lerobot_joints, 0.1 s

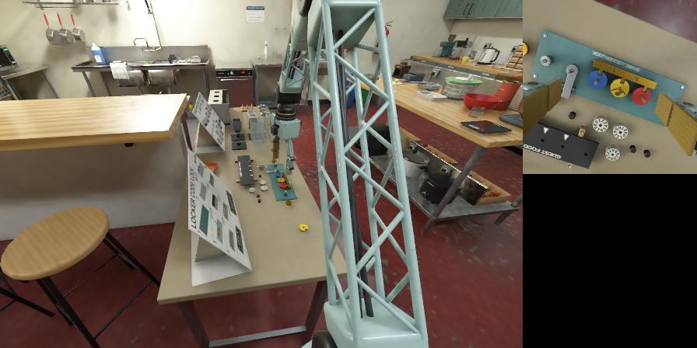R joints 27 38 96 1 44 72, 753 -368 108, 2 0 -100, -99 17 -2, 136. Torso joints 34. Base. Head -31 36. Camera 55 165 680, 69 -41 -59, -51 -86 0
{"j1.pos": 27.2, "j2.pos": 38.4, "j3.pos": 96.2, "j4.pos": 0.9, "j5.pos": 44.5, "j6.pos": 71.9, "grip.pos": 77, "t1.pos": 34.4, "forward.pos": 0.0, "left.pos": 0.0, "turn_left.pos": 0.0, "pan.pos": -30.8, "tilt.pos": 36.0}

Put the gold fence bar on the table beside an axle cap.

{"j1.pos": 28.9, "j2.pos": 39.2, "j3.pos": 98.2, "j4.pos": 0.1, "j5.pos": 42.6, "j6.pos": 82.3, "grip.pos": 78, "t1.pos": 34.3, "forward.pos": -0.1, "left.pos": -0.1, "turn_left.pos": 0.0, "pan.pos": -30.8, "tilt.pos": 36.0}
